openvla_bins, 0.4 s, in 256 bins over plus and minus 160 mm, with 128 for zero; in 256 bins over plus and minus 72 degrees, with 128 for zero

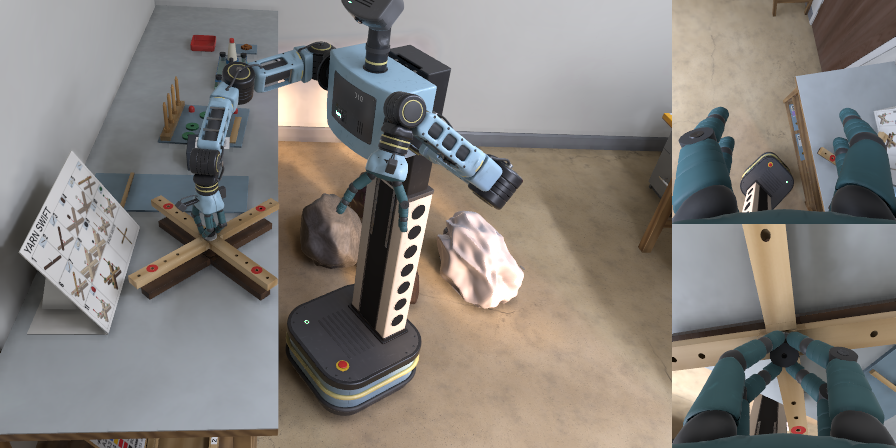R -347 15 1713, -7 78 62, -65 -51 57, 1, tips 20 -7 131, 19 11 130, -19 9 131, -19 -10 130. L 74 -18 1271, -28 94 19, -96 -28 -3, 112, tips 19 66 131, 19 -66 131, -19 -66 131, -19 66 131. Base. Camera 1196, 7 -79 -61

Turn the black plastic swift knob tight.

128 128 129 122 190 176 0 128 128 128 128 128 128 128 128 128 128 128 128 128 128 128 128 128 128 255 128 128 128 128 128 128 128 128 128 128 128 128 128 128 128
